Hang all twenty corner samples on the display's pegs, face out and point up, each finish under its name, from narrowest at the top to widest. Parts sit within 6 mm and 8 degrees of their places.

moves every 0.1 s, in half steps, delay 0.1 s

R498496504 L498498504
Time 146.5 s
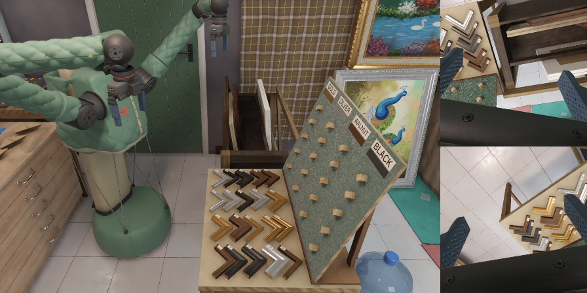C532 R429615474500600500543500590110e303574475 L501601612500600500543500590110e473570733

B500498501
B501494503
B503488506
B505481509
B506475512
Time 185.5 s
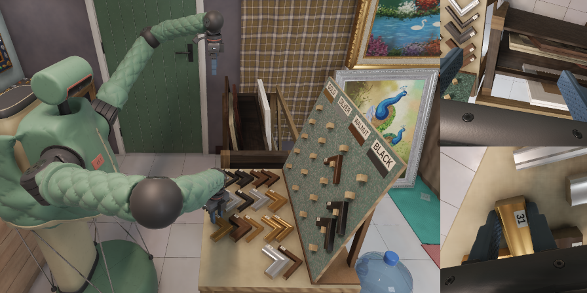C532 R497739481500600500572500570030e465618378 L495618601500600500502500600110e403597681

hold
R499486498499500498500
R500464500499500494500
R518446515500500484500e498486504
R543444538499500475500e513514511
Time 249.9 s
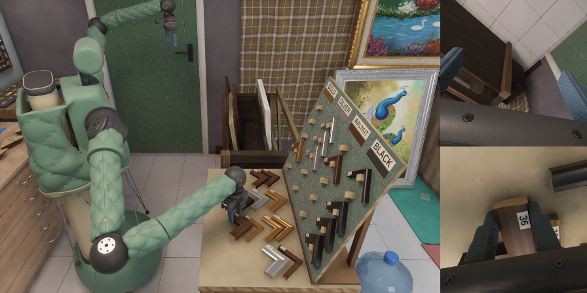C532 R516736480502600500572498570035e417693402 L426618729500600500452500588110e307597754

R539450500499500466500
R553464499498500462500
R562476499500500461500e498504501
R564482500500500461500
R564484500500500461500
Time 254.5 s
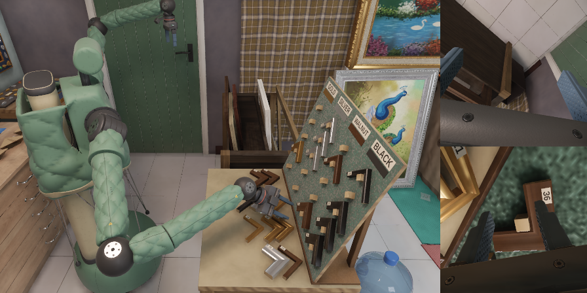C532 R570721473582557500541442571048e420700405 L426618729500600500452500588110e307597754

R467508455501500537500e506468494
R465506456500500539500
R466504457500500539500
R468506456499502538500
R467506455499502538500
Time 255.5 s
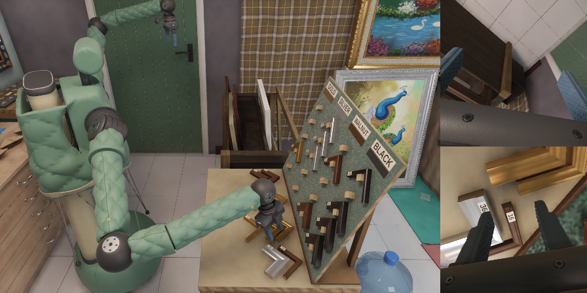C532 R552726448524597500569483570048e422693403 L426618729500600500452500588110e307597754

R467504464499500533500
R476508475499500526500
R485506486500500516500
hold
hold
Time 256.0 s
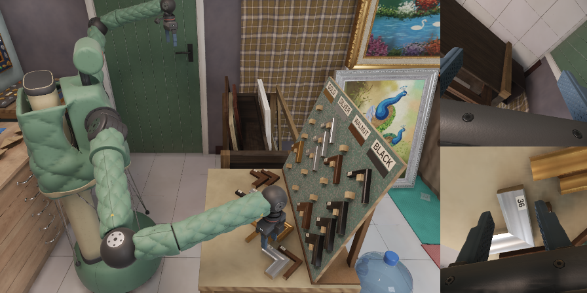C532 R546728440500600501571500570048e426688403 L426618729500600500452500588110e307597754

hold
R497528502
R498556504
R498552501e504492500
R498530501
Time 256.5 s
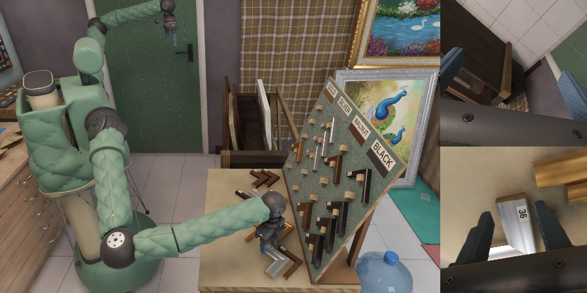C532 R546737441500600500571500570048e425688403 L426618729500600500452500588110e307597754

R497512499
hold
R498496501
hold
R498496501500500500460
R498496501500500500460
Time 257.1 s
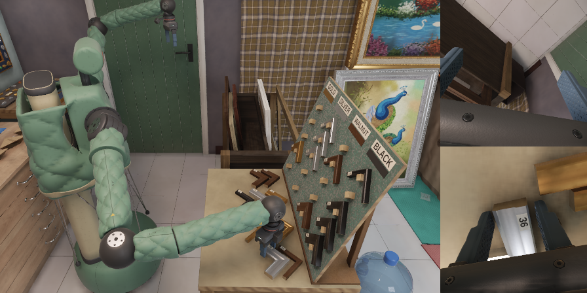C532 R546739441500600500571500570048e425688403 L426618729500600500452500588110e307597754

R497496502500500500460
R496496500500500500462
R497492499
R500472500500500496500
R503452505498500489500
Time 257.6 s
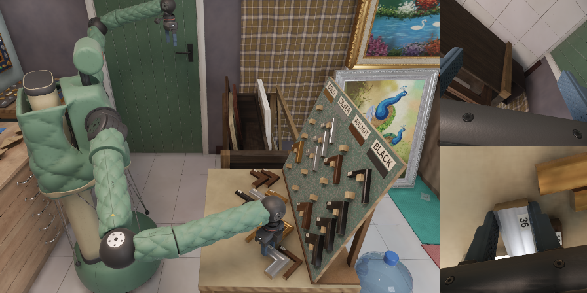C532 R546737441501600500571499570035e425689403 L426618729500600500452500588110e307597754

R510446529499500478500
R520450558500500468500
R528462576499500463500e501506502
R529476582500500461500e506500503
R531484589500500461500
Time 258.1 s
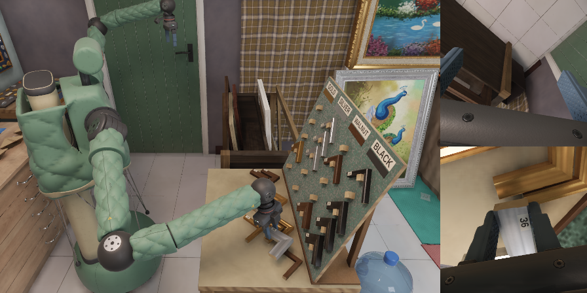C532 R552727454526597499569482570035e423692403 L426618729500600500452500588110e307597754

R530486587501500462500
R530486587500500461500
R529486590500500461500e524488505
R527484591500498461500e532478507
R526484589500498461500
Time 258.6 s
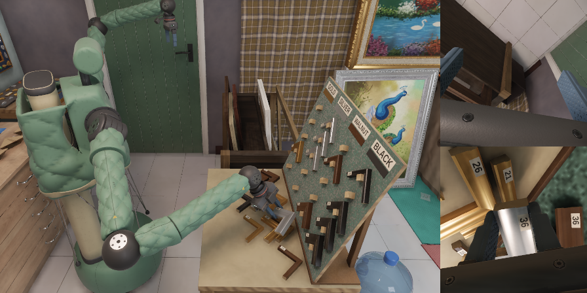C532 R560724478558581499559459570035e426692404 L426618729500600500452500588110e307597754

R527482591500500461500
R527482591500500461500
R529480590500500461500e568440518
R526480584501500462500e579416524
R521480576500498468500
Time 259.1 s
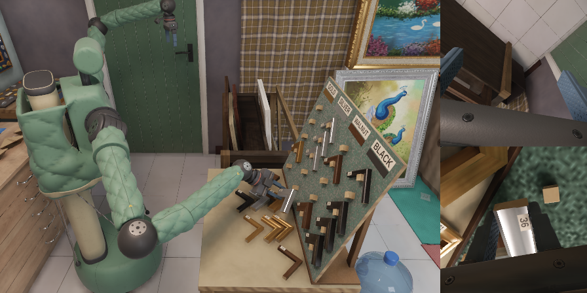C532 R570720504585552498538439570035e442679409 L426618729500600500452500588110e307597754

R519482568499498470500
R520484558498500473500
R520486546500500477500e586384556
R518488538501500481500e574412556
R509492520
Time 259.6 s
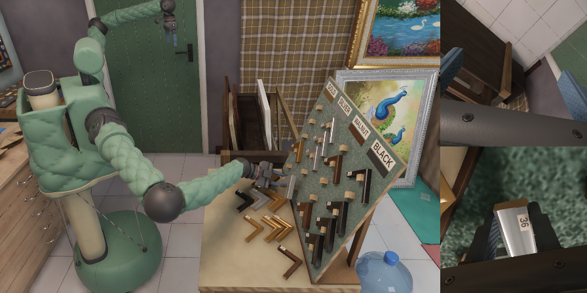C532 R575717518595532499523433570035e459656417 L426618729500600500452500588110e307597754

hold
R496496498
hold
R497496499499500498500
hold
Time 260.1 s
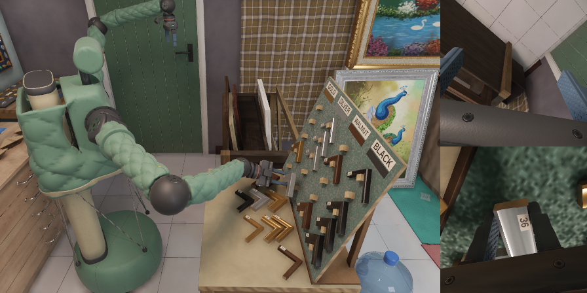C532 R576717520596529499522432570035e464651421 L426618729500600500452500588110e306597754

R510500501
R526504501499498503500
R533506501
R532506500498500501500
R521506500
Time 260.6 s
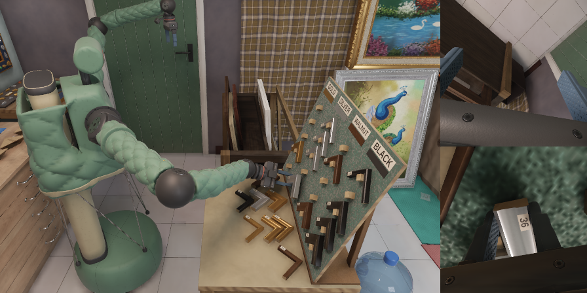C532 R583719520595531499522433571035e469646425 L426618729500600500452500588110e306597754

R509506499
R500504500
hold
hold
hold
hold
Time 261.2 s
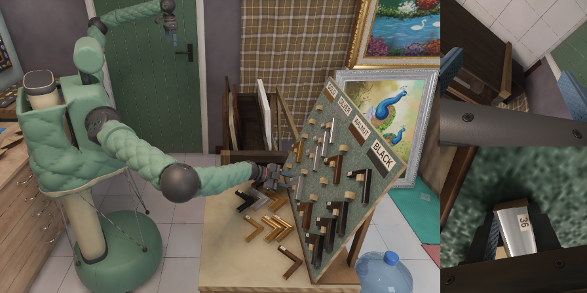C532 R584721520595531499522433571035e470645427 L426618729500600500452500588110e306597754

hold
hold
hold
R497496499500500500511
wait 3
R493494500
R472488500500500504500
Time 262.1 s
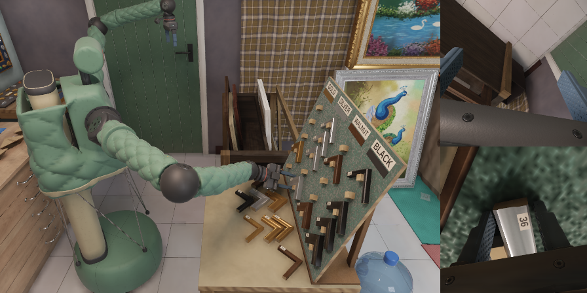C532 R584721520595531499522433571046e470645427 L426618729500600500452500588110e306597754

R453486499500500512500
R443488498500500521500
R440496500500500532500
R438504501501500537500
R439508503501500537500
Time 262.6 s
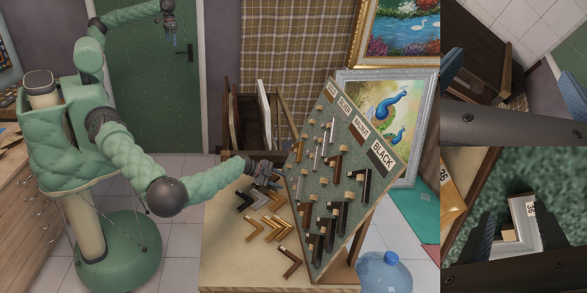C532 R570720520586551499537440571046e459654418 L426618729500600500452500588110e306597754

R439510503500500539500
R441508502500500539500
R440506500501500537500
R440506500501500537500
R438504501501500537500
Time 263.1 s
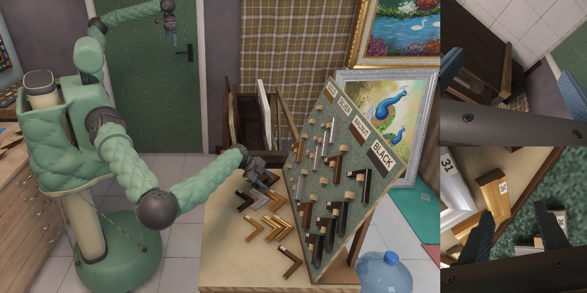C532 R553724521562578500556456571046e454661414 L426618729500600500452500588110e307597754

R438504501500502539500
R438504501500502539500
R438502501501500537500
R436502500501500537500
R436502500500500539500
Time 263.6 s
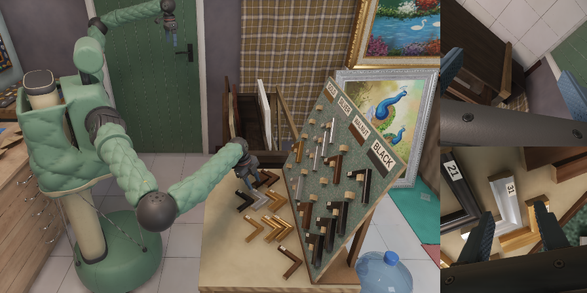C532 R538726521534594500567476570046e454662414 L426618729500600500452500588110e307597754

R437502502500500539500
R443504501500500535500
R455506498498502529500
R471508498500502521500
R484504500500500512500
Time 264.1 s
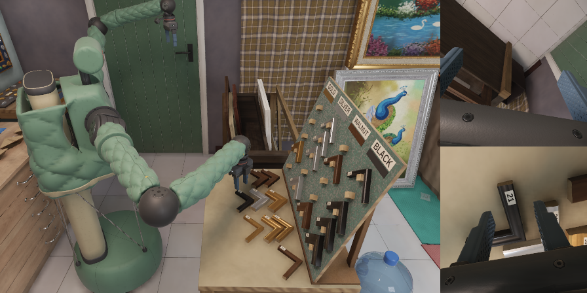C532 R524728521501600500572499570046e456657415 L426618729500600500452500588110e307597754

hold
hold
R497500499499500498487
R499528498
R499554498500502500500e521478516
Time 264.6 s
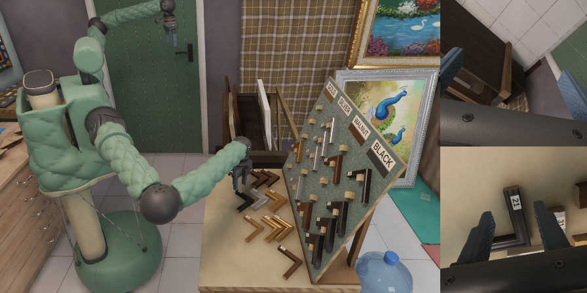C532 R523731521500600500571500570033e457655416 L426618729500600500452500588110e307597754

R497552499e521476516
R497532499e517476513
R497510499e513478511
Re508484507
hold
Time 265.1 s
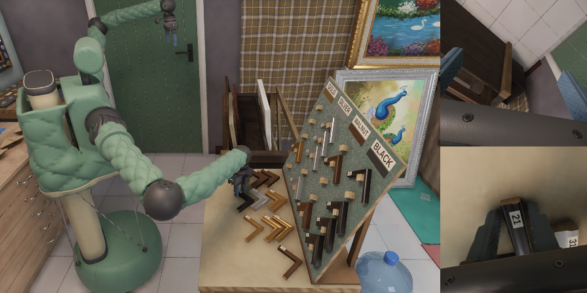C532 R523740521500600500572500569033e459653417 L426618729500600500452500588110e307597754

hold
R498496501500500500467
hold
R497496499
hold
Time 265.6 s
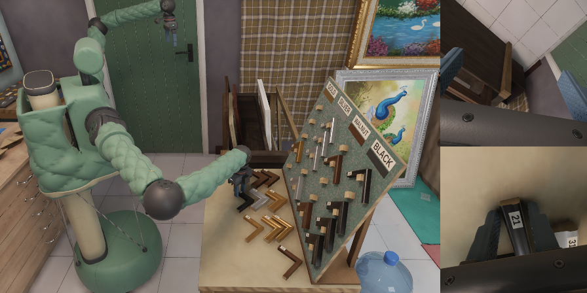C532 R523740522500600500572500569033e459653417 L426618729500600500452500588110e307597754

hold
hold
hold
hold
R497492499
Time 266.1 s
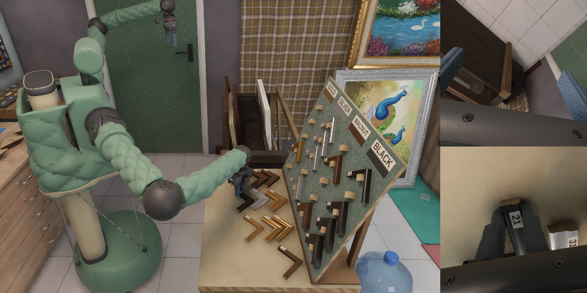C532 R523740521500600500572500569020e459653417 L426618729500600500452500588110e307597754

R499474498500500496500
R502454496501500490500
R519438477501500481500
R538428457498500473500
R551430440499500470500e455596482
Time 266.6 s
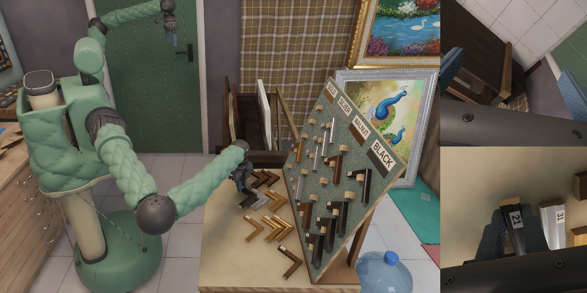C532 R528727517513599500571491569020e450672412 L426618729500600500452500588110e307597754

R558434432498500469500
R560436428498500469500
R562436427497500467500
R561436425497500467500e467548496
R560436428498500469500e477536500
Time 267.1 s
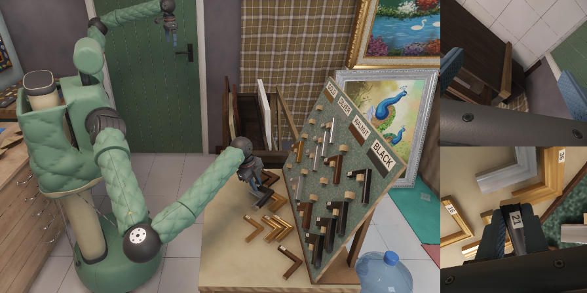C532 R543712499538592500566473570020e440691410 L426618729500600500452500588110e307597754

R560436428498500469500e478530499
R560436428499500466500e482526501
R560434428499500466500
R559432426500500468500
R558432429498500469500
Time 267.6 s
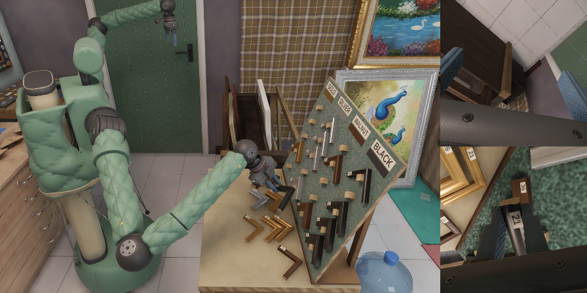C532 R561693477565576500554453570020e432704411 L426618729500600500452500588110e307597754

R558432429498500469500e497510502
R557430430500500468500e498506501
R556430428499500466500e500508504
R556430428499500466500e506508506
R557426427499502466500e510504506
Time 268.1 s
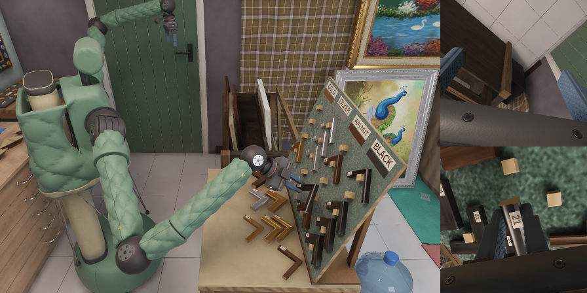C532 R576678459583556499540441570020e431707411 L426618729500600500452500588110e307597754

R558428429500502468500e515500505
R556430433500500468500e517494506
R546444448498500473500e514492504
R533462465498500480500
R518478483
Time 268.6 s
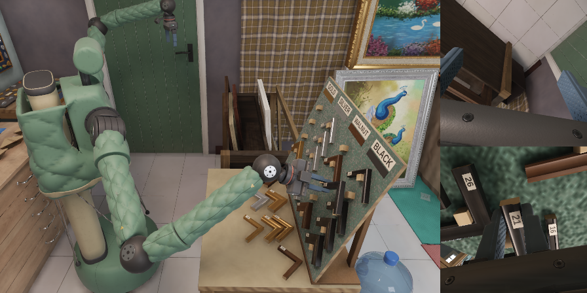C532 R591662442595532499524433570020e434708413 L426618729500600500452500588110e307597754

R504490495500500496500
hold
hold
hold
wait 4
R515500503
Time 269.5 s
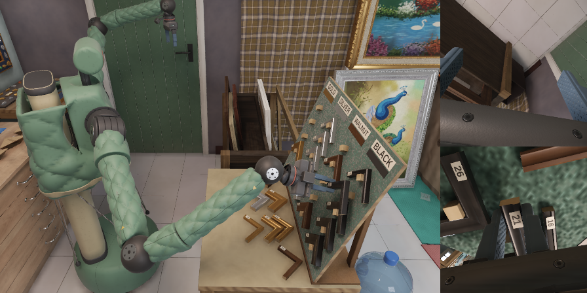C532 R592660440596529499521432571020e435708413 L426618729500600500452500588110e307597754

R533506501
R537508499502500499500
R528506500
R516506500
R503506501
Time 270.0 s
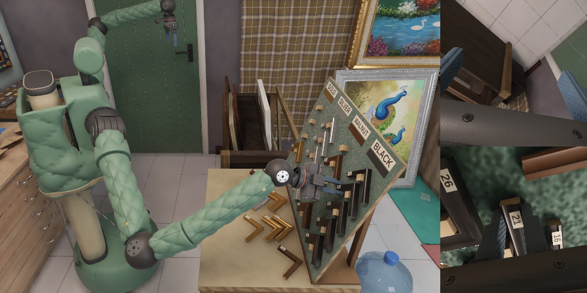C532 R601663440596529499521432570020e439703413 L426618729500600500452500588110e307597754

hold
hold
R498496501
hold
R497496499500500500511
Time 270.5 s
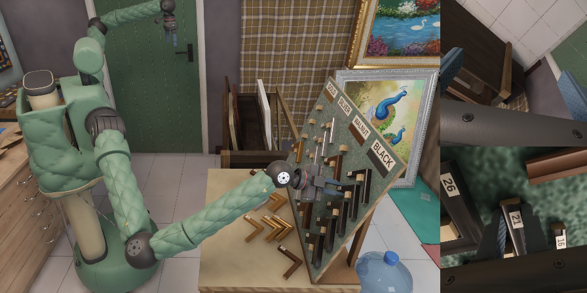C532 R601664441596529499521432570020e439704413 L426618729500600500452500588110e307597754

hold
hold
R497496502
R492494502
R475490501500500504500e494494494
R454488501500500512500
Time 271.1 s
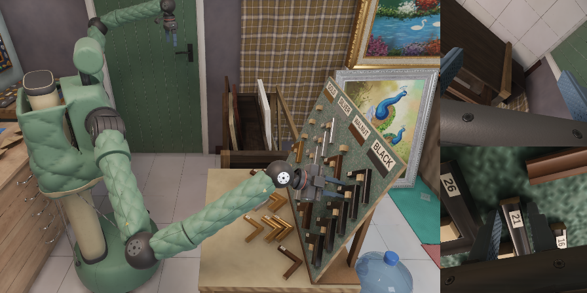C532 R601664441596529499521432570031e438704413 L426618729500600500452500588110e307597754

R441506502499500522500
R439530503500500532500
R448554502501500537500
R459566501500500539500e495482491
R463572501500500539500e497476490
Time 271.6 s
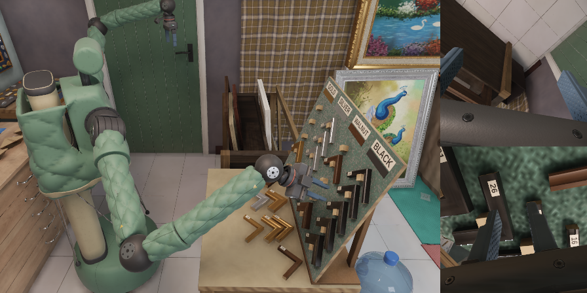C532 R586673441585553499539440570031e433704411 L426618729500600500452500588110e307597754

R464570502499500538500e499476491
R463574503500500539500e502476492
R463572503500500539500e506476494
R463570501502500538500e509474495
R463568501502500538500e509472495
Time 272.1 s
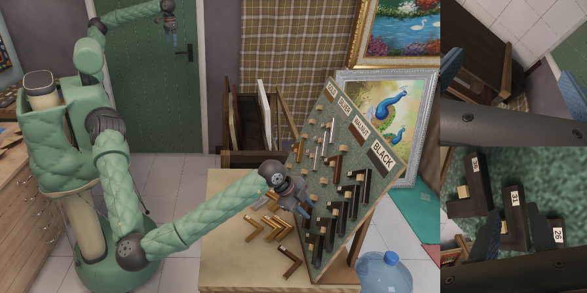C532 R578692441563578499556455570031e433701410 L426618729500600500452500588110e307597754

R463568503500500539500
R460568503500500539500
R460568503500500539500
R462564502501500537500
R460566503501500537500e517462497
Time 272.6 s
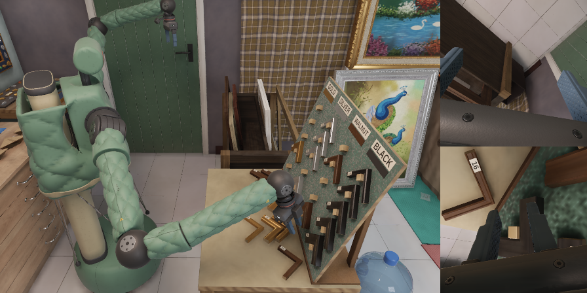C532 R567713442527596499569481570031e435694409 L426618729500600500452500588110e307597754

R461564500501500537500
R470548501499500531500
R480534502500500521500
R489516502500500512500
hold
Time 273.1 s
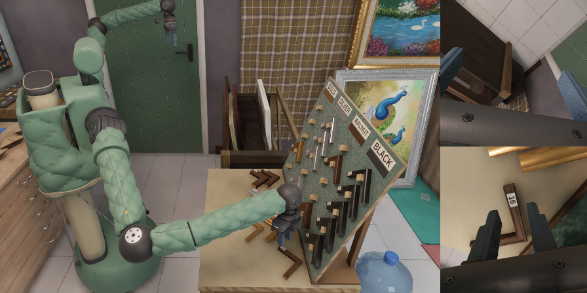C532 R560728442501600500572499570031e438688408 L426618729500600500452500588110e307597754

hold
R500526500502498499497
R502556499
R499554498
R498530501
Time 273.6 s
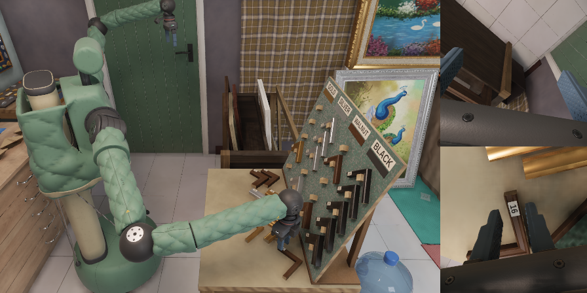C532 R560737442500600500571500570028e438689409 L426618729500600500452500588110e307597754

R497510502
R498498501
hold
hold
R497496499500500500472
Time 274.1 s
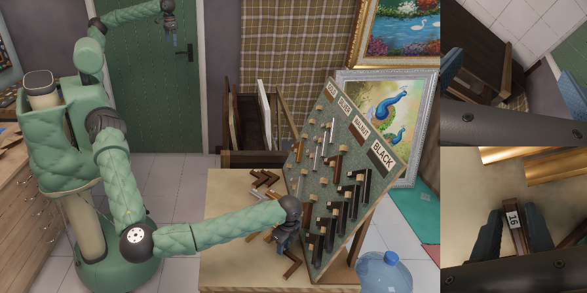C532 R560740442500600500571500570028e438690409 L426618729500600500452500588110e306597754

hold
hold
hold
hold
hold
R497492502499500498500
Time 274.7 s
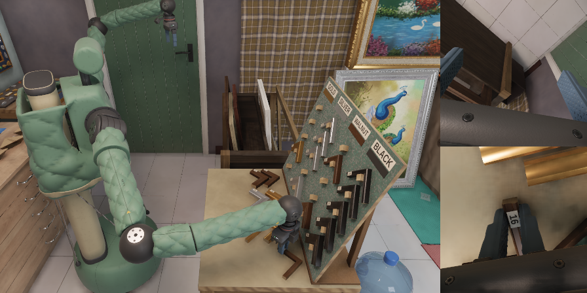C532 R560740441500600500571500570015e438690409 L426618729500600500452500588110e307597754

R489474502500500496500
R483452503499500491500e484514496
R485426514500500479500e474524494
R493406527500500468500e473532497
R512396537499500463500e487522501
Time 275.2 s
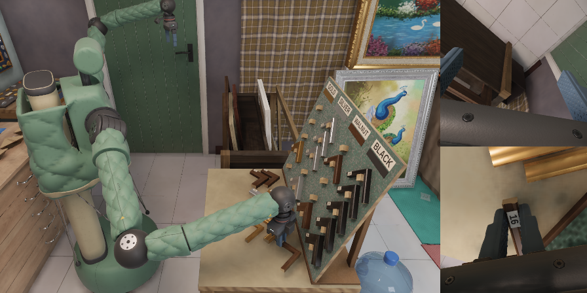C532 R558725444515599500570489570015e431697408 L426618729500600500452500588110e306597754

R530398543498500462500e507504505
R540402544498500462500e514492504
R542402545500500461500e518486503
R542400545500500461500
R543400547501500462500
